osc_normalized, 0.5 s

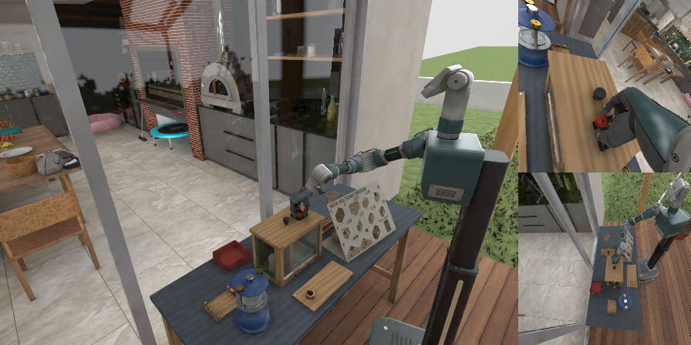R 577 101 1028, -1 0 -100, 91 43 -1, 17, tips 14 23 125, 17 66 126, 7 45 70, -10 42 62, -21 41 56. Base. Camera 178 1203 1803, 43 -79 -43, -89 -46 -5

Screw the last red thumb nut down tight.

[0.000, 0.000, 0.000, 0.000, 0.000, 0.000, 1.00, -0.030, 0.089, -0.007, 0.031, -0.085, -0.013, 0.000, 0.000, 0.000, 0.000, 0.000, 0.000, 0.000, 0.000, 0.000, 0.000, 0.000, 0.000]
